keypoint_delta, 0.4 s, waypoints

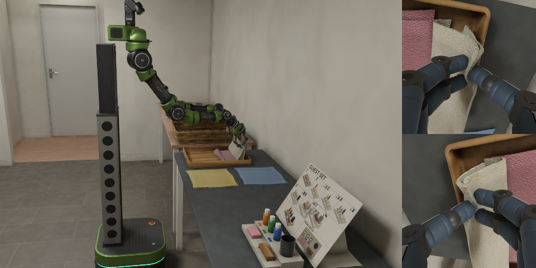R 294 702 2194, 27 96 5, -96 27 -8, 0, tips 0 -2 142, 12 13 145, -12 13 145. L 261 698 2390, 27 96 5, 93 -27 25, 0, tips 0 9 146, 12 -8 146, -12 -8 147. Base. Camera 1632, 1 28 96, 100 -3 0

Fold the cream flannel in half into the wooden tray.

R488503498t500513493i500487495m500488496 L487503498t500478488i500516493m500517492 B500500500
